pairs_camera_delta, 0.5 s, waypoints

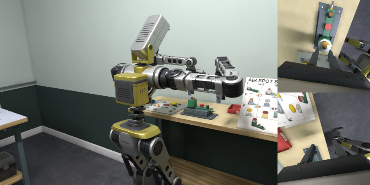R 467 37 1334, 6 97 23, -65 22 -73, 58. L 353 3 1587, 6 97 24, -65 22 -73, 30. Base. Camera 536, -6 -97 -23

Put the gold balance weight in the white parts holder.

R: position x=+0 y=-1 z=+0 | L: position x=+2 y=+7 z=+0 rotation rx=-0.2 ry=+0.0 rz=-0.3 | base forward=-1 left=+0 turn_left=+0.0
